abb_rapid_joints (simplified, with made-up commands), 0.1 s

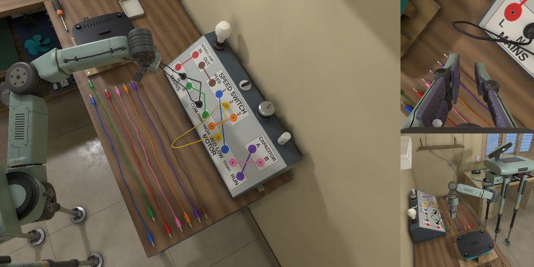R joints -73 106 73 89 -86 -103 -58, 729 302 150, 17 31 -94, 68 -73 -12, 21. Torso joints 557. Base. Camera 531 -303 1008, 26 31 -91, 88 -46 10
MoveAbsJ [-73.1,106.5,72.9,89.4,-85.9,-103.2,-57.5], v10, fine, tool0;
g_MoveTo 21.0;
Set_torso [556.9];
Set_base [0.0,0.0,0.0];

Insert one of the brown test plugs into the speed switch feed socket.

MoveAbsJ [-73.4,106.0,73.3,87.2,-87.3,-104.9,-70.7], v100, fine, tool0;
